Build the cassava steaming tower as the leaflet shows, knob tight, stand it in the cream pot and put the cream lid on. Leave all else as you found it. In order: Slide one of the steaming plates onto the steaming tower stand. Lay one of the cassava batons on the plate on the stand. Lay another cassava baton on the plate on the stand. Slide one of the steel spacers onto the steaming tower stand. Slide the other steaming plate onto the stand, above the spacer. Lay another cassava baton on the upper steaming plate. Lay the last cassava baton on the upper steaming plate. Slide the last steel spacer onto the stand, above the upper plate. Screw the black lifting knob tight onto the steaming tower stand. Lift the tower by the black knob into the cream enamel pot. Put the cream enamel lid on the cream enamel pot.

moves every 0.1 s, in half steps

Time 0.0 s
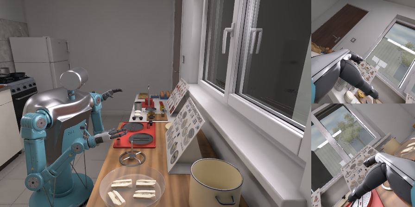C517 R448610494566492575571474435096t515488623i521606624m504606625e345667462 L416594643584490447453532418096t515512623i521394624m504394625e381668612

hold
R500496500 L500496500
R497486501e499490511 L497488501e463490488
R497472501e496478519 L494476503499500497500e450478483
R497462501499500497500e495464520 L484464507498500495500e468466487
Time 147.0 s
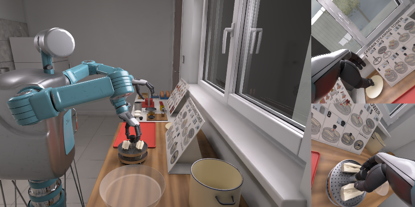C517 R470610470497600493584498446041t514519624i521574625m504575625e467533424 L486573543543590498410543503044t515483624i521424625m504424625e382534586

R499498502503394499500
R497500501500394500500e513462429
R497502498500392500500e506458430
R497500498500392500500e505462418 Le499496502
R499502497502394501500
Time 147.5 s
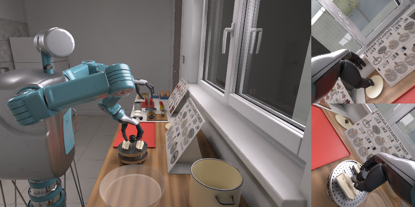C517 R470610470505600494592498540041t515519624i521574625m504575625e470525406 L486573544543590498410543503044t515483624i521424625m504424625e382534586

R501498498502394501500e500480408
R500500496500394500500 L498502499500500500500
R499500497500396500500e485460454
R501502498501400503500
R503500499501414503500
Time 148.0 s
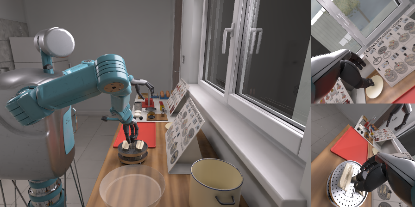C517 R469611470508600500519499598041t515519624i521574625m504575625e467516391 L486573543544590498410544503044t515483624i521424625m504424625e382534585

R506498501502446501500
R506498501500474500500
R504498500502486501500
R503498499502486501500e500500500
R501500498500486500500e505508491
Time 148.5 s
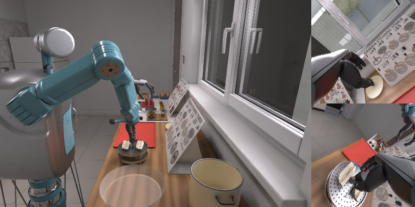C517 R470610470507600504488497599041t515519624i521574625m504575625e463509399 L486573543544590498410544503044t515483624i521424625m504424625e382534585

R501502498497486501500
R501500498498484499500
R501500498498484499500
R501500498500484500500
R500500500500486500500e506510494
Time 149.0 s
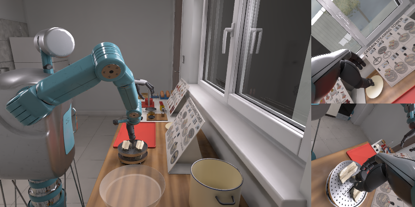C517 R470610470506600503474499597041t515519624i521574625m504575625e464510399 L486573543544590498410544503044t515483624i521424625m504424625e382534585

R502500501500486500500
R500500500500484500500
R500500500500484500500
R500500500500474500500
R499500502502440501500
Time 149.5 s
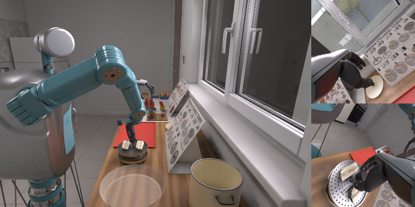C517 R470610470506600504459499591041t515519624i521574625m504575625e465512398 L486573543544590498410544503044t515483624i521424625m504424625e382534585

R499500502502408501500e526562510
R503500499500394500500e531588515
R506502494498396499500e525590528
R504502498498400499500e516590544
R503500499498410499500e506572554
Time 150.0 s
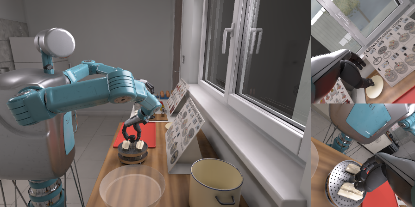C517 R470610470500600508403498524041t515519624i521574625m504575625e472532405 L486573543544590498410544503044t515483624i521424625m504424625e382534585

R500502500498434499500
R499500502500460500500
R499500502500482500500
hold
hold
